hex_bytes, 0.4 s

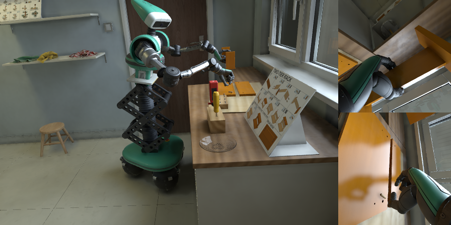R 377 482 1681, 40 87 -30, 65 -3 76, 9, tips 17 30 107, 18 64 108, 7 44 74, -10 40 66, -21 39 60. L 469 347 2110, 100 -1 -1, -1 -100 -1, 54, tips 16 -12 124, 24 -81 125, 6 -81 125, -10 -43 56, -22 -42 51. Base. Camera 1291, -3 36 93, 100 9 0

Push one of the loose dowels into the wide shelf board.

75E7658F17B7670707E7980080080080080080080080080080080080080080080080080080080080080097E800800800800800800800800800800800800800800800800800800
